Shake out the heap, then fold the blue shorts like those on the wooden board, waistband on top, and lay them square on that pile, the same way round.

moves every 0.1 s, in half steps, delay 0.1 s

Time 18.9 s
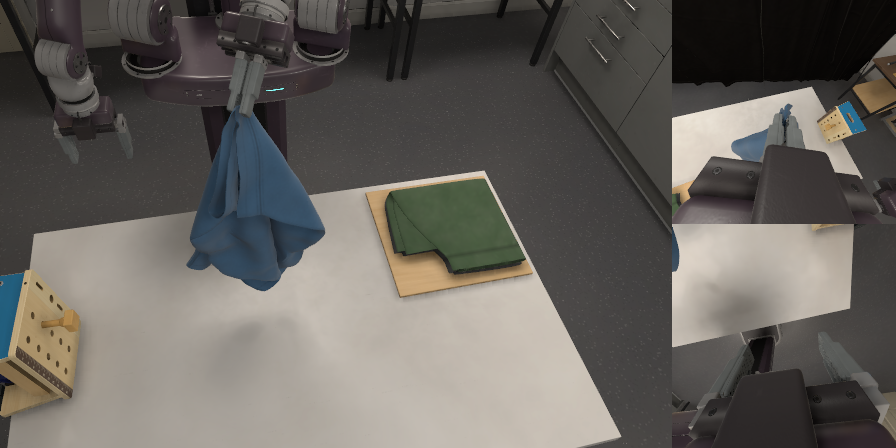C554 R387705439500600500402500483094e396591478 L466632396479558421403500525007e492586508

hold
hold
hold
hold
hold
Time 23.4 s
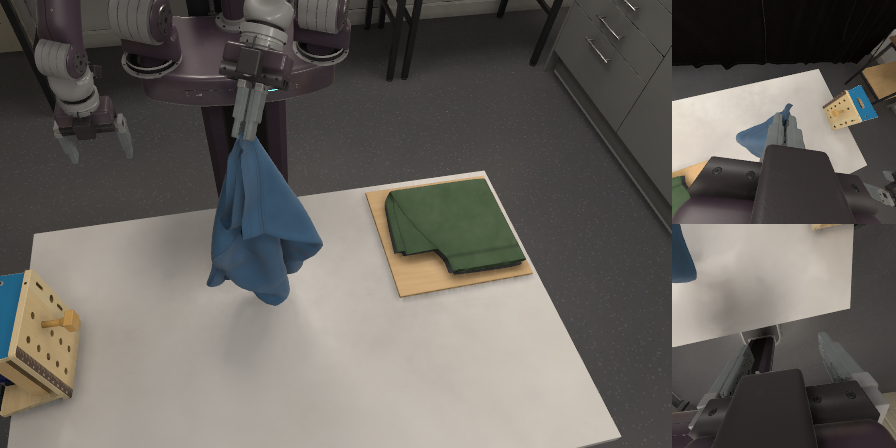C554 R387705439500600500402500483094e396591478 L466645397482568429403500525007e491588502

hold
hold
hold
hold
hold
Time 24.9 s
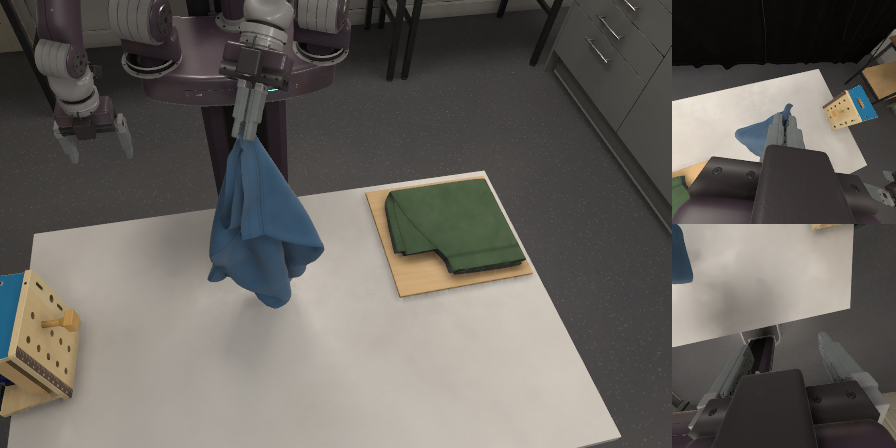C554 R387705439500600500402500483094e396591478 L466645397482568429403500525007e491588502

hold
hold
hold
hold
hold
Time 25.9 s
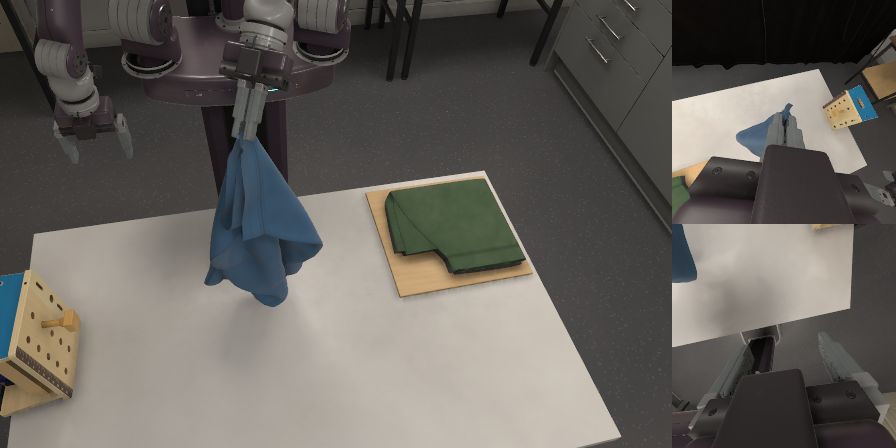C554 R387705439500600500402500483094e396591478 L466645397482568429403500525007e491588502

hold
hold
hold
hold
hold
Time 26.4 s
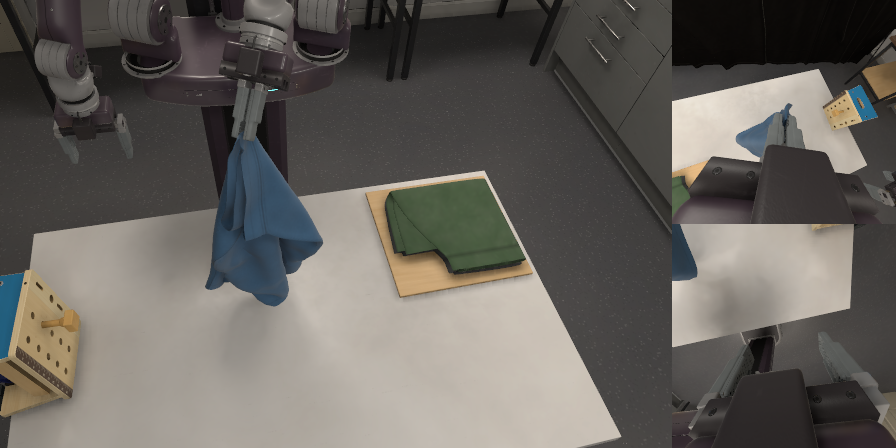C554 R387705439500600500402500483094e396591478 L466645397482568429403500525007e491588502

hold
hold
hold
hold
hold
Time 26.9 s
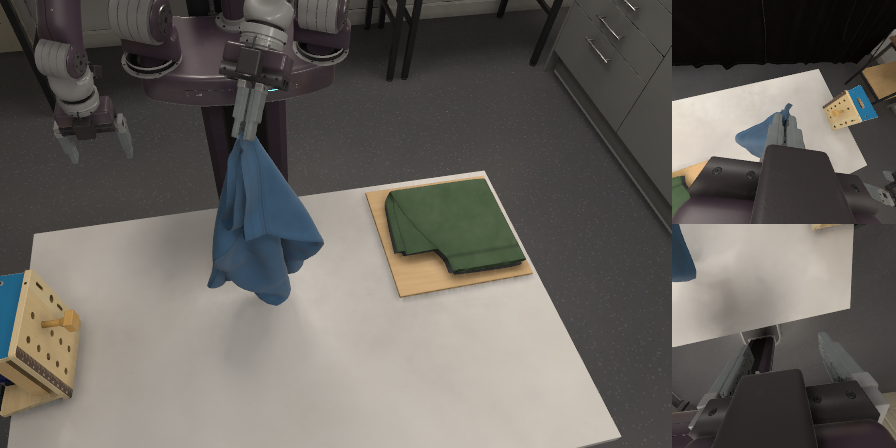C554 R387705439500600500402500483094e396591478 L466645397482568429403500525007e491588502

hold
hold
hold
hold
hold
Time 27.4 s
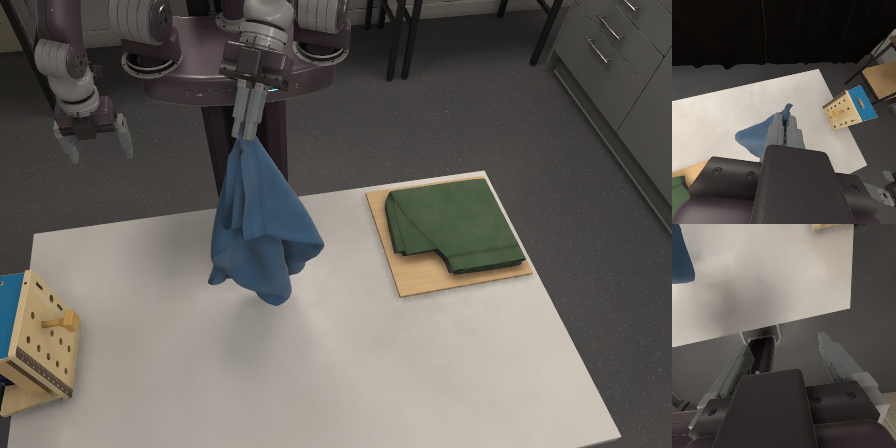C554 R387705439500600500402500483094e396591478 L466645397482568429403500525007e491588502

hold
hold
hold
hold
hold
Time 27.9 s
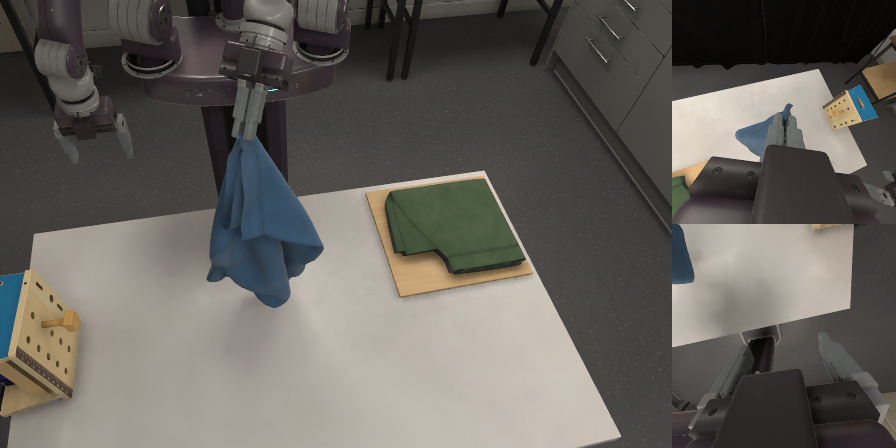C554 R387705439500600500402500483094e396591478 L466645397482568429403500525007e491588502

hold
hold
hold
hold
hold
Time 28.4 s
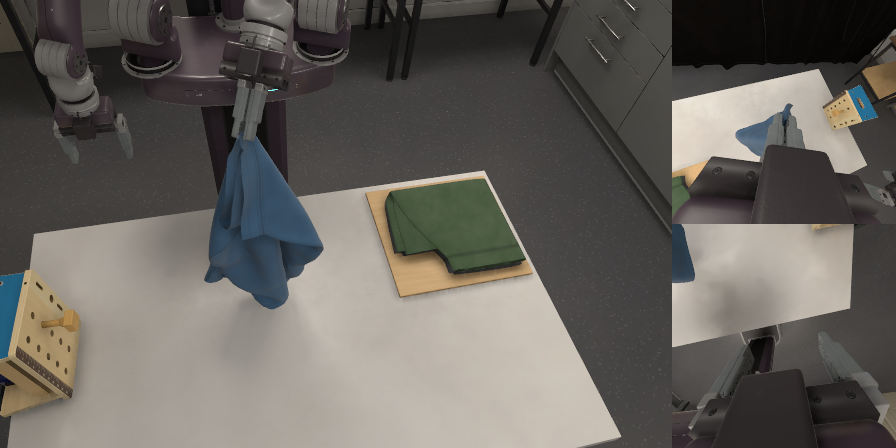C554 R387705439500600500402500483094e396591478 L466645397482568429403500525007e491588502

hold
hold
hold
hold
hold
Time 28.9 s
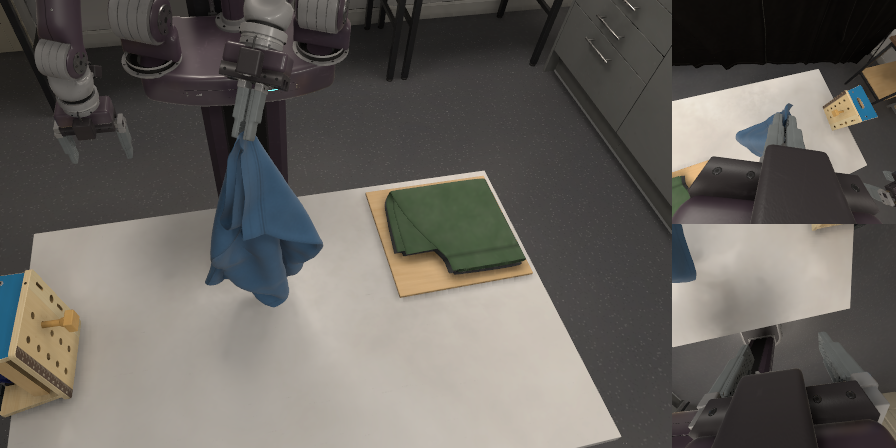C554 R387705439500600500402500483094e396591478 L466645397482568429403500525007e491588502

hold
hold
hold
hold
hold
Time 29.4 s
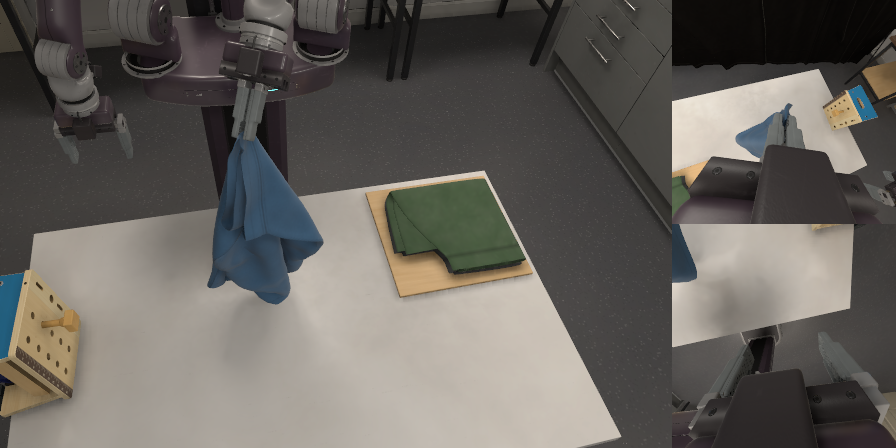C554 R387705439500600500402500483094e396591478 L466645397482568429403500525007e491588502

hold
R488502486493496505476 L499500504499506496500
R474506468488494510500 L501502506497512492500
R469506459484492512500 L501502506495514491500
R470506455482490512500 L501504504495516491500
R470506451480490511500 L501504504497516490500
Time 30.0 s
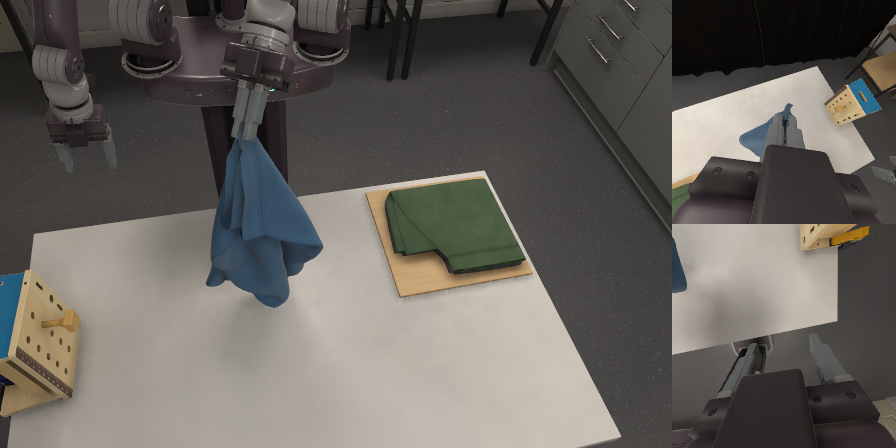C554 R380707429492599488403490477070e395592475 L466647397479568429407508536007e492588503

R471504447480488511500 L501502504497514492500
R474502444478486511500 L501504506495514491500
R478502442477486509500 L501504506495516489500
R482500441475484509500 L501502506495516489500
R486498440475482507500 L501502504495514491500
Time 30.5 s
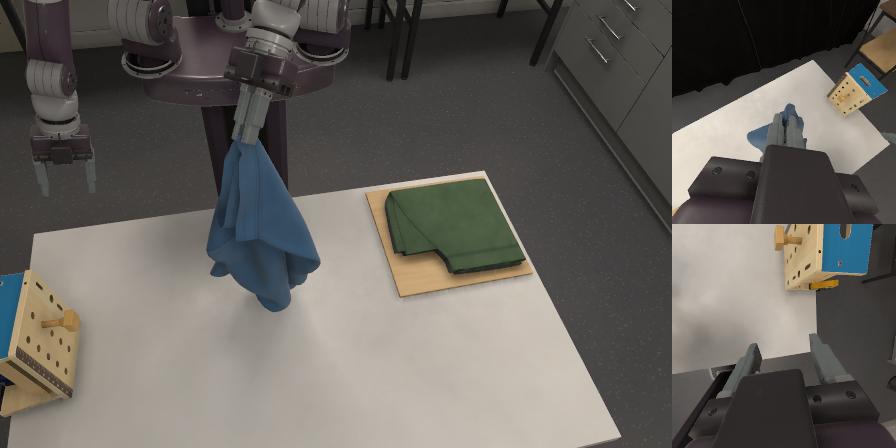C554 R374709414487594469408478469070e392596470 L466648398475567430413517547007e492588503

R492496438473482504500 L501504504497514492500
R496496439473480502500 L501504504497514492500
R504496442474478500500 L501502504495514491500e500498498
R512496445474478496500 L501504506495516489500
R520494446475476494500 L501504506495516489500
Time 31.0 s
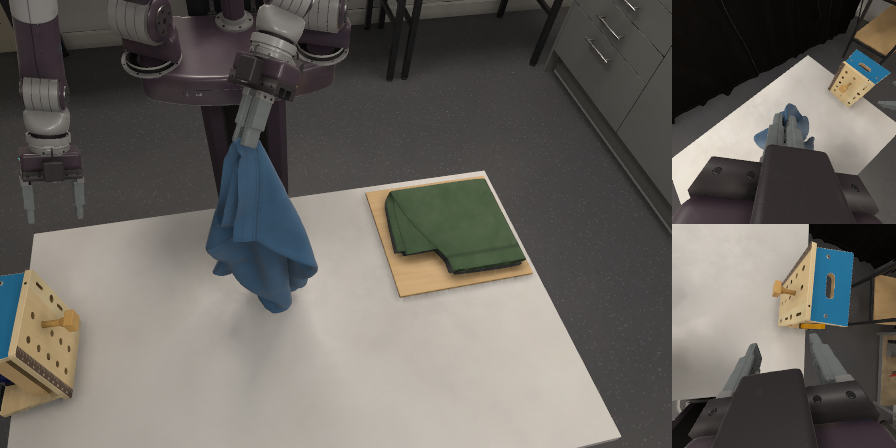C554 R374708398494585447415468458070e388598461 L466650398472567431423527558007e492588502

R527494453475474492500 L501502506495514491500
R534494458475474488500 L503502506497514492500
R539494465478474487500 L503504506497514492500
R545494470480472485500 L501504506495516491500
R547494478480470483500 L501504504495516489500
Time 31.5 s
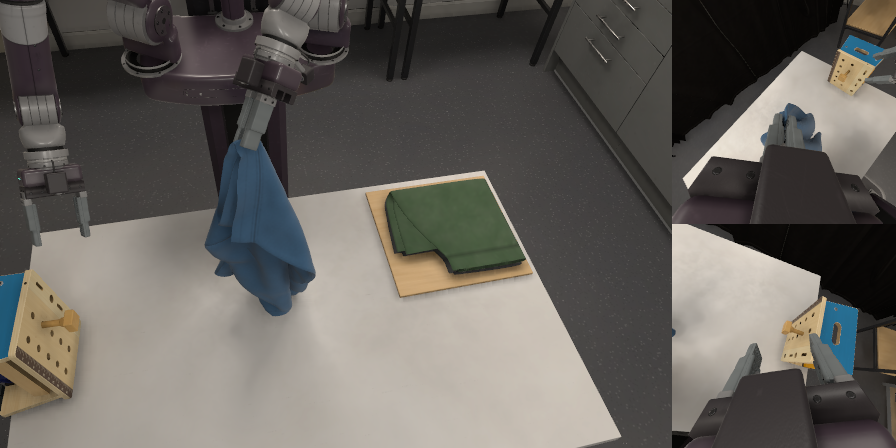C554 R385708386519571432424467444070e384603455 L466652399468567433435536567007e493589502

R552494489483470479500 L503504506495514489500
R553492495485470478500 L503504506495514491500
R554492504487470478500 L501504506497514492500
R553492511489470476500 L501502504497514490500
R552492517491470475500 L501504504495516489500
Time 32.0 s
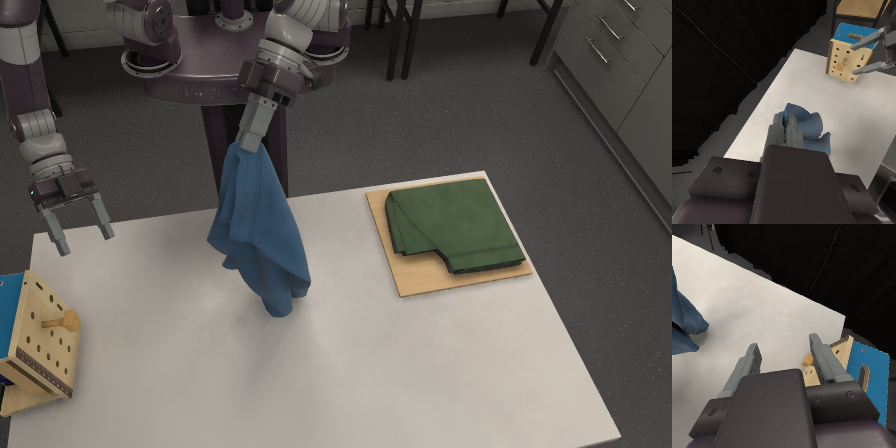C554 R397706385547557433434473430070e379609450 L466653399466568435447543573007e493590501

R551490523491470475500 L503504506495516491500
R548488531493470475500 L503502506495514491500
R545488537498472473500 L501504506495514491500
R541488540500472474500e489516492 L501504506495514491500e501496492
R537486541500472474500 L503504505495514489500
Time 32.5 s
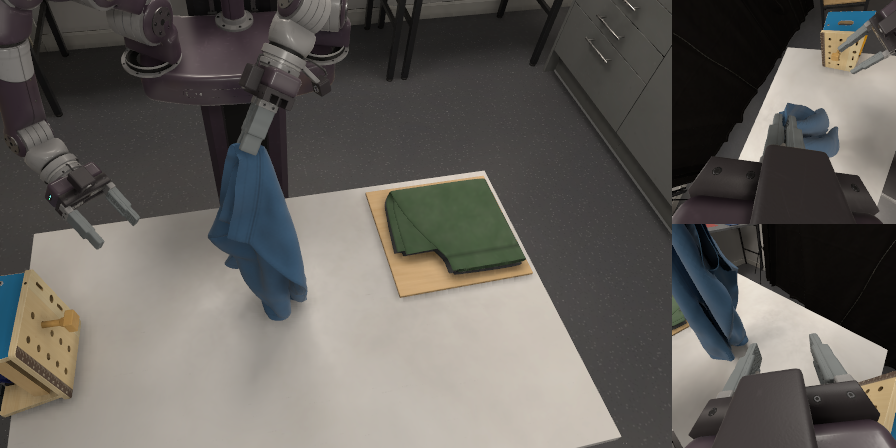C554 R410704394576539449450484415070e375615446 L466655400463569438463551578007e493591500

R532486545502474474500 L503504505495516489500
R528486546503474476500 L503504506497516492500
R524486548503476476500 L503504506497514492500
R520486547505476478500 L501504506495514489500
R516486545505478480500 L501504506495514489500
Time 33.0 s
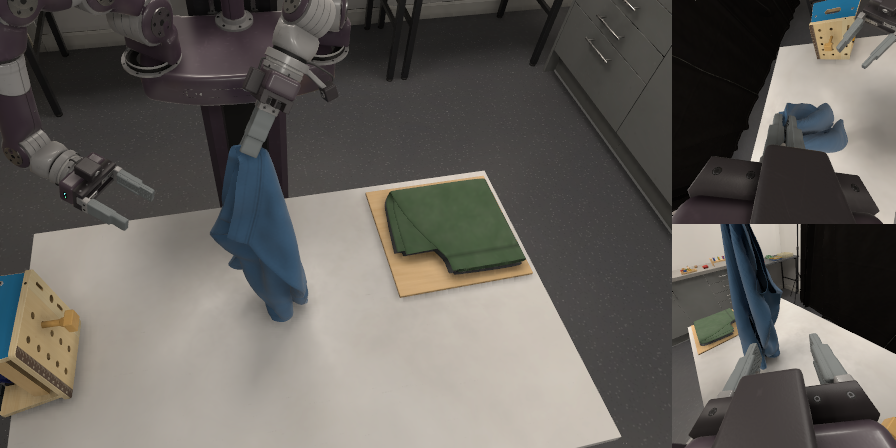C554 R415701405591525466466495406070e372620444 L467657400461570440478556580007e494591499

R513486540504482482500 L501502504495514491500
R509490525504488488500 L503500505497510495500
hold
hold
hold
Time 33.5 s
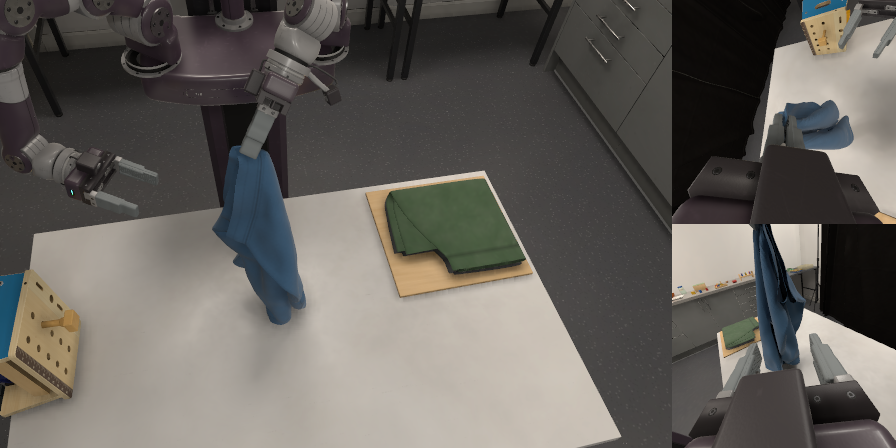C554 R417699409595517475475500403070e370623443 L467658401460571442486558580007e494592498

hold
R501498504
R503498505
R503496505
hold
